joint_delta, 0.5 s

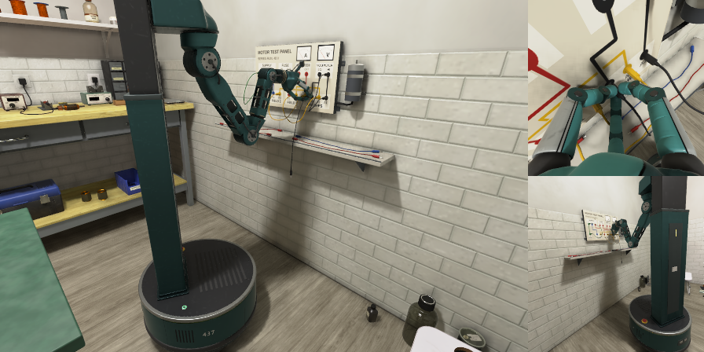R joints -22 28 133 2 -73 144, 587 158 1015, 83 -3 -56, -43 -67 -60, 6, tips 0 -7 149, 11 6 152, -12 7 152. Torso joints 518. Base. Camera -40 -1054 1133, 30 88 -37, 95 -32 1

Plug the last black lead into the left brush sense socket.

R506489501519529494494t500502499i487497494m512496494 B500500500
